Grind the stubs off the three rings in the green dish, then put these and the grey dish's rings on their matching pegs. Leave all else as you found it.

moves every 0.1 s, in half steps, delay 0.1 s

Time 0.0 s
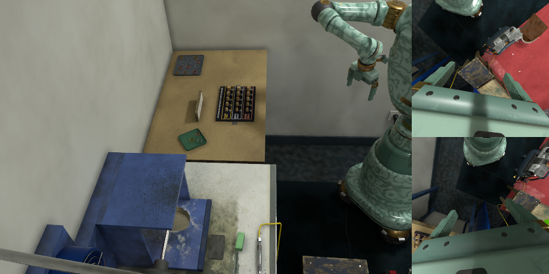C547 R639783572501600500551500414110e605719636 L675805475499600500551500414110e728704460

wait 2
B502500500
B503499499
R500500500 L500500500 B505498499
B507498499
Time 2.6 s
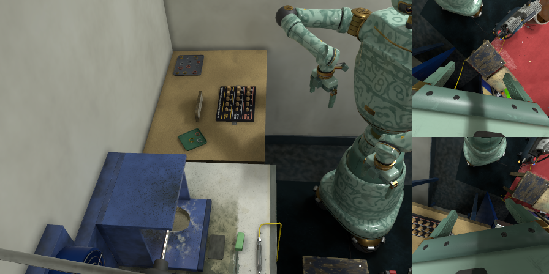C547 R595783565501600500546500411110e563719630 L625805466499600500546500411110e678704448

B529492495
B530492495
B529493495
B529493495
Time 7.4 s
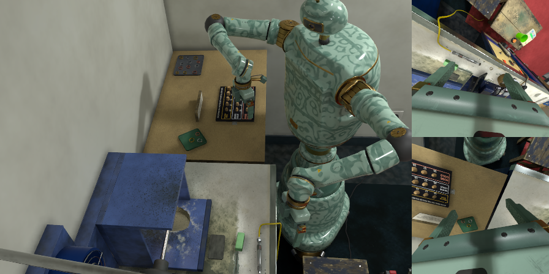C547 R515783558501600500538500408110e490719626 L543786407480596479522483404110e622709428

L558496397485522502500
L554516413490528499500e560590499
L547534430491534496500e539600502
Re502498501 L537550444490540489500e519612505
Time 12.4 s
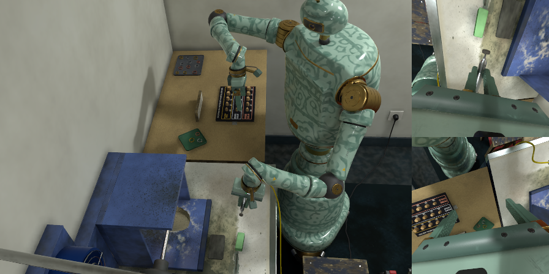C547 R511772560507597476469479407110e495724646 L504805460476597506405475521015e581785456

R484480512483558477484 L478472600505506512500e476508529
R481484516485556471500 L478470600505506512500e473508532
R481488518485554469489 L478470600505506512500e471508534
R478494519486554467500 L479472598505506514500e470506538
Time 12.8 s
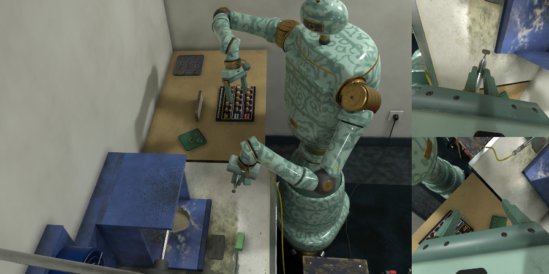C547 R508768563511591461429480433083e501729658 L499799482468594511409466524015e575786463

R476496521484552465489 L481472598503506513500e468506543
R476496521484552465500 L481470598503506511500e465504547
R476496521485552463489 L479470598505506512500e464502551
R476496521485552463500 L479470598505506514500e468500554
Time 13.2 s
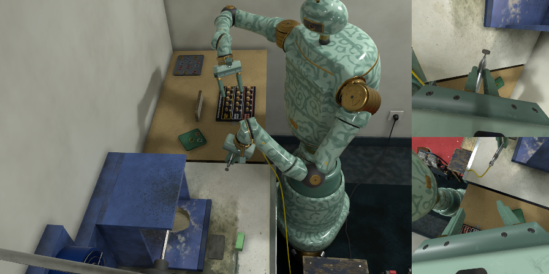C547 R502767567516582446405498469061e509733669 L494793503460591514414458528015e567787473

R474496520485550463489 L481472598503504513500e469498556
R474496522485552463500 L482470601503506511500e468496558
R474496522484552465490 L481470598505506512500e470494558
R472496520484550465500 L481472590505506512500e474492553
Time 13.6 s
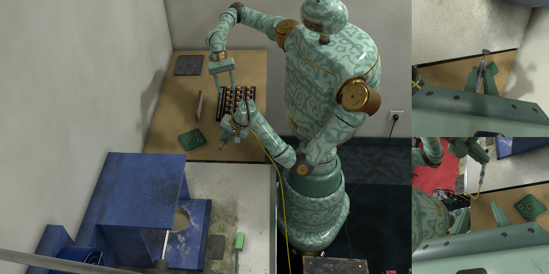C547 R496766572513571431404526508040e519733677 L489787526453586518419449530015e560786486

R475500516484548465500 L484476578503504511500e480492546
R485516496489536472500 L488480561502504509500
R494528474492520482500 L493486542503502505500
R499530465496508491500 L497494520
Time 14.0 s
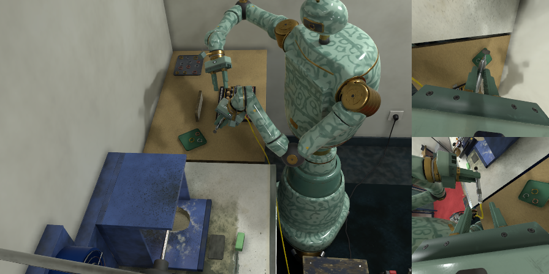C547 R491768573506562421419549532040e522734679 L485782541447582521424443532015e556784494

R502524469
R503512482
hold
R502500501
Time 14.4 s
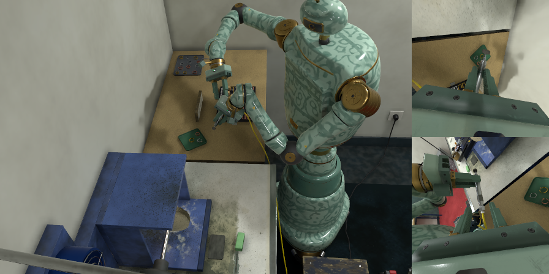C547 R491773567506561421421551533040e518736677 L485782543447582522424443531015e556784494

hold
hold
hold
hold
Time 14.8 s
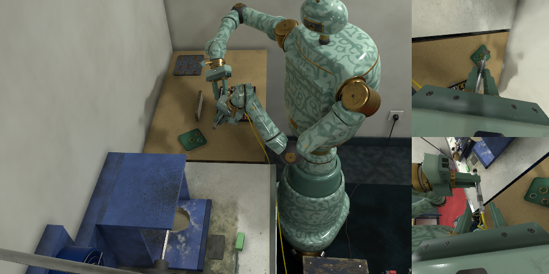C547 R491773567506561421421551533040e519736677 L485782543447582522424443531015e556784494

hold
hold
hold
hold
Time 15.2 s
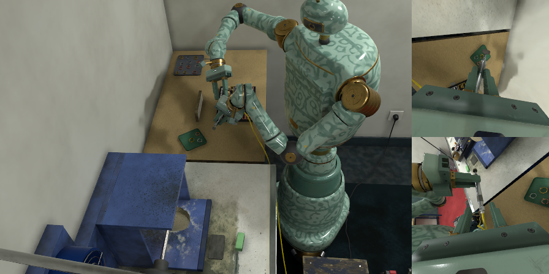C547 R491773567506561421421551533040e519736677 L485782543447582521424443531015e556784494

hold
hold
R503506490
R504514478
R504522470
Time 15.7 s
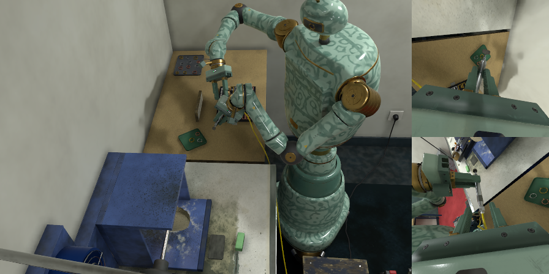C547 R491774566506561421421551533040e517737675 L485782543447582521424443531015e556784494

R503524466
R503524466
R502522468
R503518474
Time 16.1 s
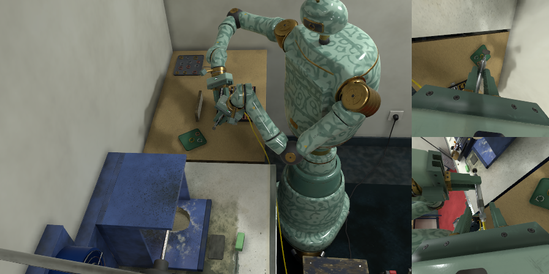C547 R492779558507561421421551533040e511741670 L485782543447582521424443531015e556784494

R503514482
R503506490
hold
hold
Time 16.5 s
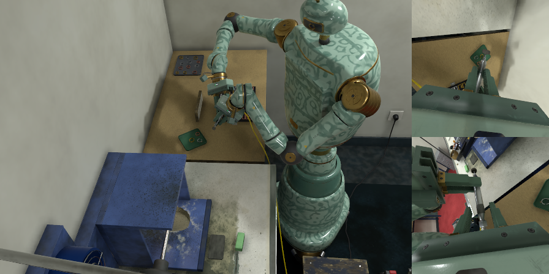C547 R492782555507561421421551533040e510742668 L485782543447582521424443531015e556784494

hold
R500500500500500500460
hold
R502500501
hold
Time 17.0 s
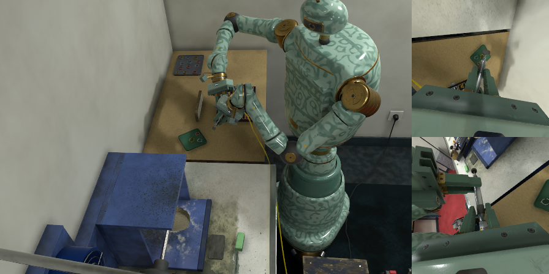C547 R492782555506561421421551533015e510742668 L485782543447582521424443531015e556784494

hold
hold
R502500501497500497500 L500498500503500505500
R502498501496500491500 L500498500507500514500
R502498501493498486500 L500498500510500519500
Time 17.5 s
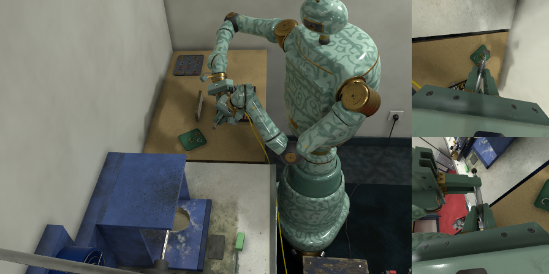C547 R492782555507560420421552533015e510742668 L485782543446581522425442531015e556784494

R502498499492500482500 L500498500510500523500
R504498499491500479500 L500498500513500528500
R504496499489500479500 L500498500515500531500
R504496499488500476500 L500498500514500533500
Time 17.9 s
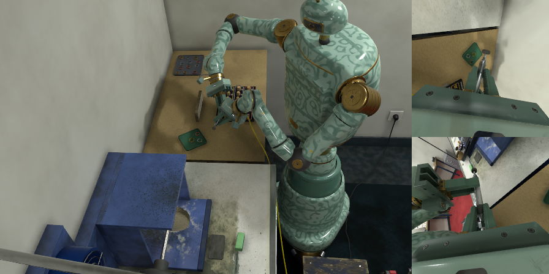C547 R492782555517553417431566529015e510745668 L485782543430566529439424525015e566792488

R504496499488500476500 L499498502514500535500
R504496499488500474500 L499498502514500535500
R504496499486500474500 L500498500516500535500
R504496499486500476500 L500500500516500535500
